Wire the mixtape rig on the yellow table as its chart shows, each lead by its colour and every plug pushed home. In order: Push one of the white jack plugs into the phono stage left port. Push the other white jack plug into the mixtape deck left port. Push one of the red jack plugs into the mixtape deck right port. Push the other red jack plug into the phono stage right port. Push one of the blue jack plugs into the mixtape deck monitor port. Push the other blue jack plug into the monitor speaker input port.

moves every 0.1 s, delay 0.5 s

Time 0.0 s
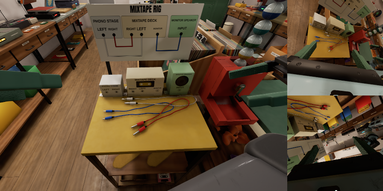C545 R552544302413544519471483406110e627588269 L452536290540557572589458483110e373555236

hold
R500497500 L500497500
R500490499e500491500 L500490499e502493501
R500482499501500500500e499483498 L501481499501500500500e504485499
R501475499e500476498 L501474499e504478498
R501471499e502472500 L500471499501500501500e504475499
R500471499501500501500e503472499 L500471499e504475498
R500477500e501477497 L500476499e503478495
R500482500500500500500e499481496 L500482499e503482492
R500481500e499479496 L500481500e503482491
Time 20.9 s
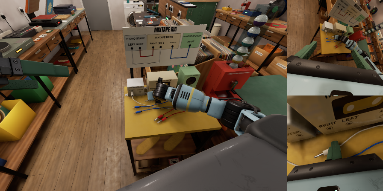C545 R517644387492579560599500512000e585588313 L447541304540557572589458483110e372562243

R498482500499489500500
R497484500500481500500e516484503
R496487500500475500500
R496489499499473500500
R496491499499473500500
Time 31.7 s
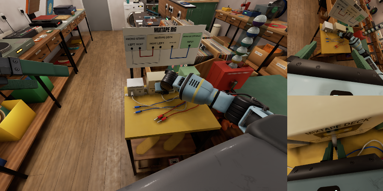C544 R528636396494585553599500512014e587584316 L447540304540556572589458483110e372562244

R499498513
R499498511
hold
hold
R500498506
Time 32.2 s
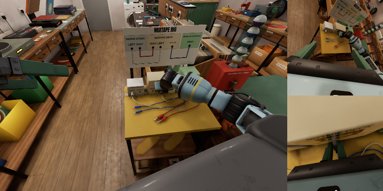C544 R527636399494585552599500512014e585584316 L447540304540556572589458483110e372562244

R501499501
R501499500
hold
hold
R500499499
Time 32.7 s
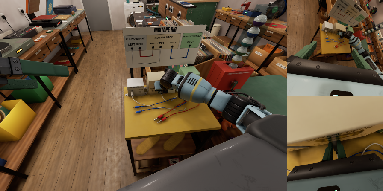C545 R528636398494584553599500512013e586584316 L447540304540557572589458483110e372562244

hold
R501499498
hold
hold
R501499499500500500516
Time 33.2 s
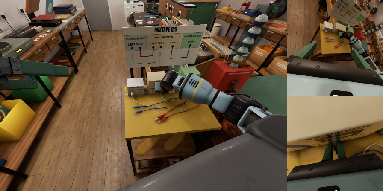C545 R528636398493583555599500512013e587584314 L447541304540557572589458483110e372562243

R501499500
R500499500
R499498500
R500492497
R501485494500498500500
R500483490500489499500
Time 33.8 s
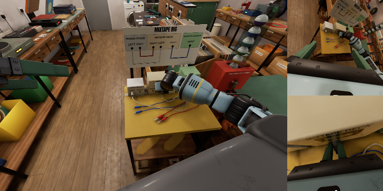C545 R528636398493583555599500512028e588584314 L447541304540557572589458483110e372562243

R498485486500478499500
R498488482499471500500e528485494
R499491479499468500500
R499494478499466499500
R499497476499466499500
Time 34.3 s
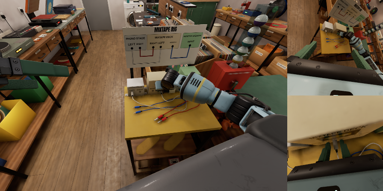C545 R528631396491583555599500515029e591582314 L447541304540557572589458483110e372562243

R499498474499467500500
R501500473500467500500
R501502472500466500500
R501503471499466500500
R501504470499467500500
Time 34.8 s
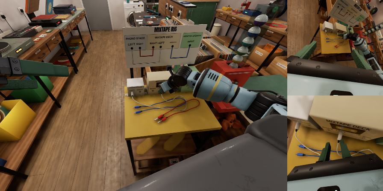C545 R527626386465584542576499565029e604576310 L447540304540557572589458483110e372562243

R501505469500467499500
R501507469500467499500
R501508470499467499500
R500509475499471500500e493502504
R500509481500477500500
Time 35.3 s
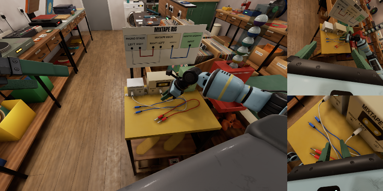C545 R528626371448584514524499597029e609574307 L447540304540557572589458483110e372562243

R499507488500483500500
R498506492500489499500
R499503497500494499500
R500501499500498500500
hold
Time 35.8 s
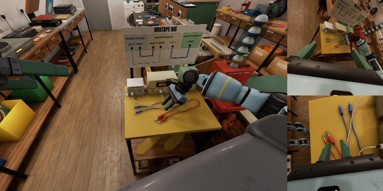C545 R528631356450585483468500595029e607576308 L447540304540557572589458483110e372562243

hold
R496500498500500500494
R491502495500499500500
R485504492500497500500
R480505489499495500500
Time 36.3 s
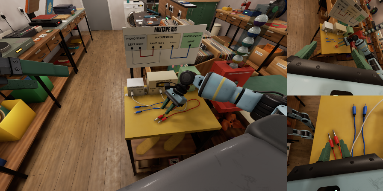C545 R527633353453585476454500589029e605577309 L447540304540557572589458483110e373562243

R478507487499493501500
R478510487499492502500
R482513489499494501500
R486515491500496500500
R491516495
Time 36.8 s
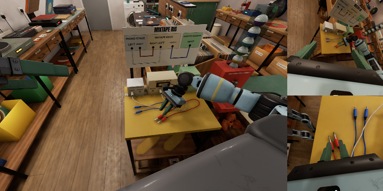C545 R523634350454585475452500588023e602579310 L447540304540557572589458483110e372562243

R495514497
R499510499
R501506501
R505503504
R509502506
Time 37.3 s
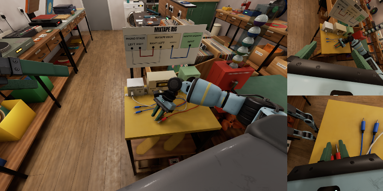C545 R513640344456584468443500582023e595584311 L447540304540557572589458483110e372562243

R511501508e503495501
R511500508
R511499508
R511500507
R512500508
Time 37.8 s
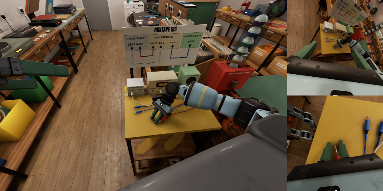C545 R514644345455584469443500582023e595585311 L447540304540557572589458483110e372562243

R511500508500500501500
R511500509
R510500507
R506500505
R502500502500500499476
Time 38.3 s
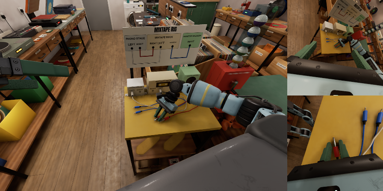C545 R519644349455584469443500582023e596583311 L447541304540557572589458483110e372562243

R500500500
R500501500500500500500
R500501500
R500499500
R500492500
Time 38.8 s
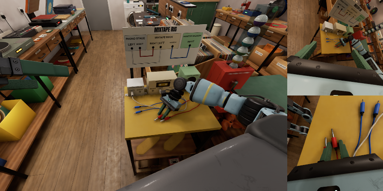C545 R524645352455583469443500582023e597583311 L447541304540557572589458483110e372562243

R499484501500502500500
R497480503500511500500
R496481505500521500500
R494483508500529500500
R493486510500532500500e519491492
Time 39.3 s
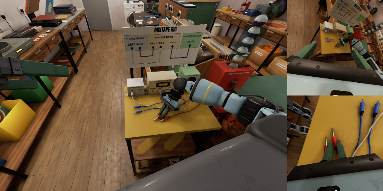C545 R524644352455584468443500582013e597582311 L447541304540557572589458483110e372562243

R492489511500532500500e515491494
R492492512500532500500
R492494514500533501500
R493496514500533501500
R494498515499533500500
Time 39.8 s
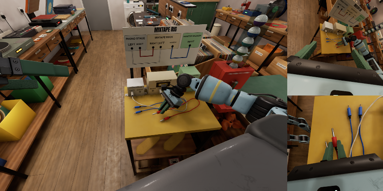C545 R523635355449584482467500595013e603579309 L447541304540557572589458483110e372562243

R493500515499533500500
R493502516500533500500
R494503516500533500500
R496504517500533499500
R496506517500533499500
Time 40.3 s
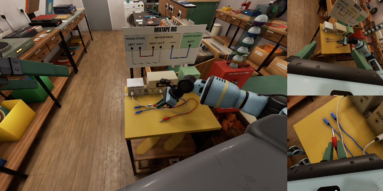C545 R518631363448584518533500594013e608577307 L447541304540557572589458483110e372562243

R497507517501533500500
R498508517501531500500
R499508516500527500500
R499507515500522500500
R499505514500513499500
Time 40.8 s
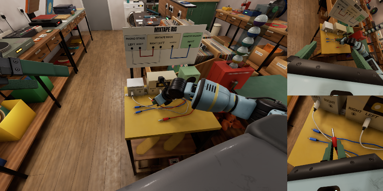C545 R515632371468584544581500559013e598584309 L447541304540557572589458483110e372562243

R499504512500505499500e489498506
R499502507
hold
hold
hold
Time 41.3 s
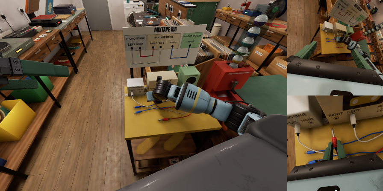C545 R514636379490584554599500517013e587590311 L447541304540557572589458483110e372562243

R501500500
R502500501
R504499503
R505498503
R504498503500501501500
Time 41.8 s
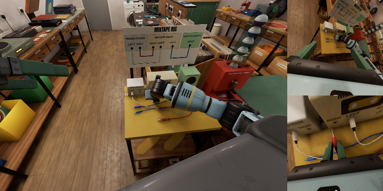C545 R514637382494584555599500512013e584589313 L447540304540557572589458483110e372562243

R503498504
R503499505
R502499505
R501500505
R500500506
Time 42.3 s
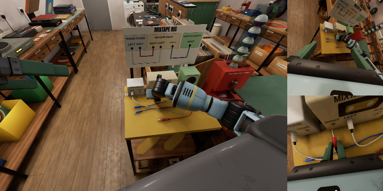C545 R516636383493584555599500512013e585589312 L447540304540557572589458483110e372562243

R499500506
R499500506
R499499506
R499499506
R500500506
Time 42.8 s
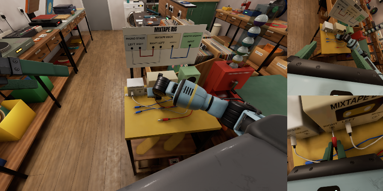C545 R517636386493584554599500511013e584588313 L447540304540557572589458483110e372562243

R500500506
R500500507
R499500508501500500500
R499500507
R499500508
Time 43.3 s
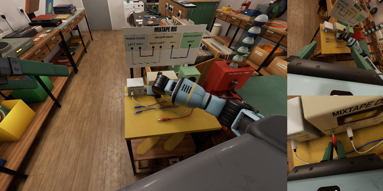C545 R516636389493584554599500512013e582588314 L447540304540557572589458483110e372562244

R499500509
R499500511
R499500513
R499500511
R499500510
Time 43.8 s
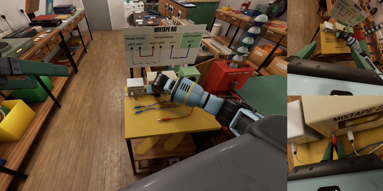C545 R516636392494584554599500512013e580588315 L447540304540557572589458483110e372562244

R499499511
R499499513
R499499515
R498499518
R498499520
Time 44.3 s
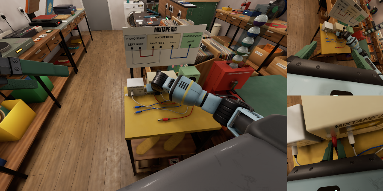C545 R515636394494584554599500512013e579587316 L447540304540557572589458483110e372562244

R498499521
R500502502500500500500
hold
R499502501
hold
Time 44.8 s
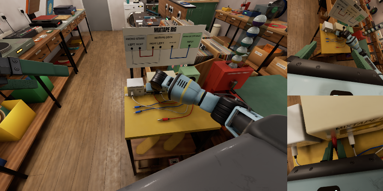C544 R515636396494586551599500512014e576587318 L447540304540556572589458483110e372562245

hold
hold
R500502499
R500502497
R500502496
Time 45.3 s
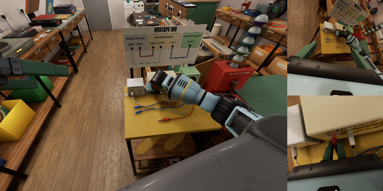C545 R515636395495586551599499512013e576587317 L447540304540557572589458483110e372562244

hold
hold
R500502498499500500516
R499502499
R500500500
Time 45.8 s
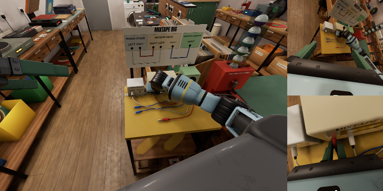C545 R515636394494585552599500512013e577587316 L447541304540557572589458483110e372562243

R500497500
R501492497
R502486494500498500500
R504482489500489500500
R505483483500479500500
R508488477500472501500
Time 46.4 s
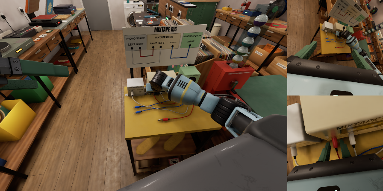C545 R515636394494586551599500512029e577587316 L447540304540557572589458483110e372562243

R510492473500469501500e542488488
R512494471500468501500e542486487
R513497468500468501500e539486485
R515500465499468501500
R517500465500468502500
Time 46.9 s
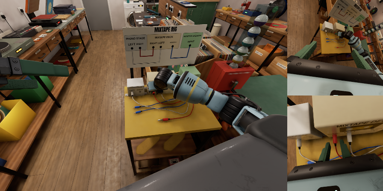C545 R517629388484585549595500532029e590584314 L447540304540557572589458483110e373562243

R518504463500468502500
R518505462500468501500
R517506462500469501500
R516508464499470501500
R513509470499473501500
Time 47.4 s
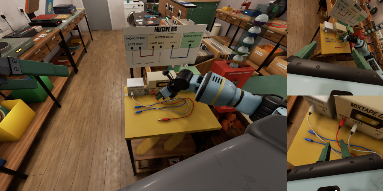C545 R524626372458585532561500579029e610577305 L447540304540557572589458483110e372562243

R509509477500478501500
R504508484500484501500
R500506492500489501500
R499504497
hold
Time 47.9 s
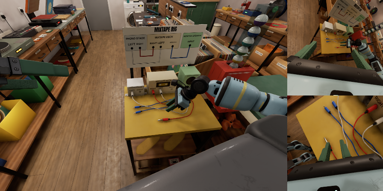C545 R532629354446584507514501599029e619572299 L447540304540557572589458483110e372562243

hold
hold
R498502500
R495505500
R492511501500500499500
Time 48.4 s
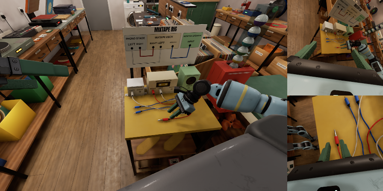C545 R535633346445583493487500599029e620573298 L447540304540557572589458483110e372562243

R491515501
R491516501
R494516501
R496514500
R499511500
R500508500
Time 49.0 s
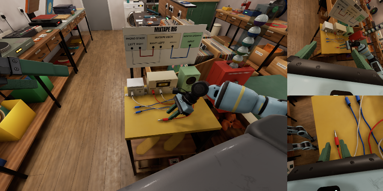C545 R532636346446584492487501599029e617576299 L447540304540557572589458483110e372562243

R500506500501500500470
hold
R500500500500500500500
R500500500
R500499501
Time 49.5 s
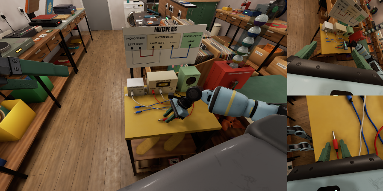C545 R530643347446584492487501599029e614580299 L447540304540557572589458483110e372562243

R499492501
R498483501500502500500
R492477505500512500500
R485477510500522500500e502490503
R478480515500529500500
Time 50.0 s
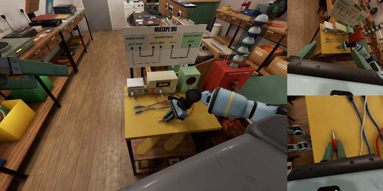C545 R530644347446584493487500599013e614580299 L447540304540557572589458483110e372562243

R474485518500531500500
R470491519500532500500
R468494521500533500500
R468497522500533499500
R469500524501533499500
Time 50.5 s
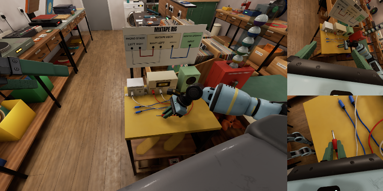C545 R525635350446584505510500600013e615577301 L447540304540557572589458483110e372562243

R470502524501532500500
R472505524500532500500
R475508524500532499500
R478509524501532499500
R483510522501528500500
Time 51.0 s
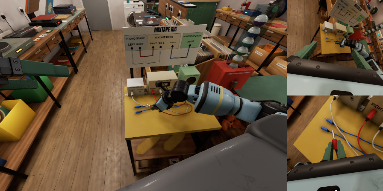C545 R509631361458584535564500577013e598586308 L447541304540557572589458483110e372562243

R489510520500522500500
R495507517500513500500
R498504514500506500500
R499503508
hold
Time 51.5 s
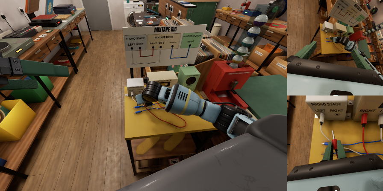C545 R495634374484584553596500529013e571594312 L447541304540557572589458483110e372562243

R500500500
hold
hold
R502500502
R503499503
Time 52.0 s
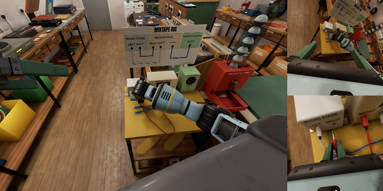C545 R493637381493584554599500513013e563594313 L447541304540557572589458483110e372562243

R504498504
R504498504500501500500
R503499505
R502499506
R501499506
R500500505
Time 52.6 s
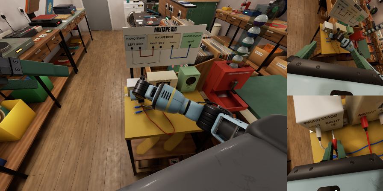C545 R494637382493584554599500513013e564594313 L447541304540557572589458483110e372562243

R499500505
R499500506
R500500506
R500500506
R500500506
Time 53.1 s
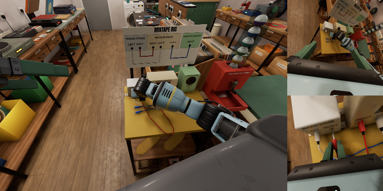C545 R495636385494584554599500512013e564593314 L447541304540557572589458483110e372562243

R500500506
R500500506
R499500507e497495504
R499500509
R500500508
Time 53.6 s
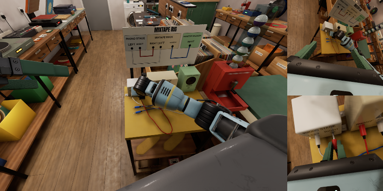C545 R494636388494584554599500512013e562592315 L447541304540557572589458483110e372562243

R500500508
R499500510
R499500512
R499500513
R499500512
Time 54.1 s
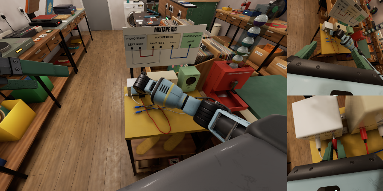C545 R494636390494584554599500512013e560590316 L447540304540557572589458483110e372562244

R500500511
R500500511
R499500514
R499500516
R499500518
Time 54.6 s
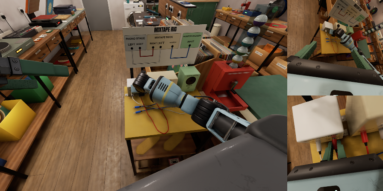C545 R494636392494584553599500512013e559589317 L447540304540557572589458483110e372562244

R499503503500500500500
hold
hold
hold
hold
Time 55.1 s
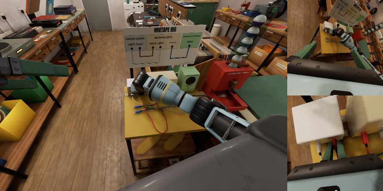C544 R493636394494585552599499512013e556588318 L447540304540556572589458483110e372562245

hold
R499502503
R499502501
R500502499
R500502498
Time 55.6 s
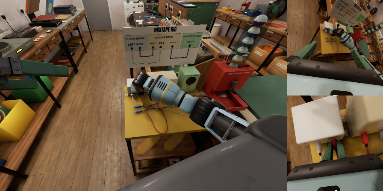C545 R494636393495585552599499512013e557589317 L447540304540557572589458483110e372562244

hold
hold
R499502499499500500516
hold
hold
